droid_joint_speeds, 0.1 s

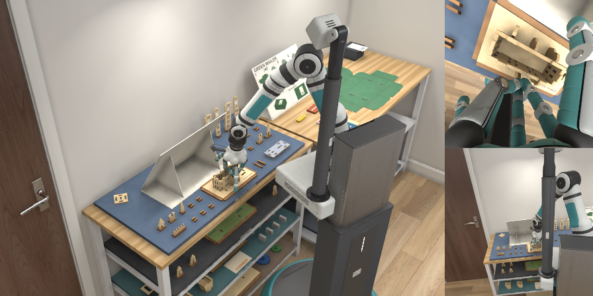R joints -45 16 131 -7 26 150, 363 288 102, 12 4 -99, -15 -99 -6, 0, tips 0 -2 144, 100 -32 139, 6 5 150, -6 5 150, -100 -33 140. Torso joints 697. Base. Camera -1073 1237 1461, 69 -43 -58, -54 -84 -1

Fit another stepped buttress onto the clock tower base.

[0.01, 0.06, -0.02, -0.01, -0.04, -0.01, 0.98, 0.000, 0.010, -0.010, 0.000, 0.000, 0.000, 0.000, 0.000, 0.000, 0.000, -0.011, -0.009, 0.000, 0.000, 0.000, 0.000, 0.000, 0.000, 0.00]
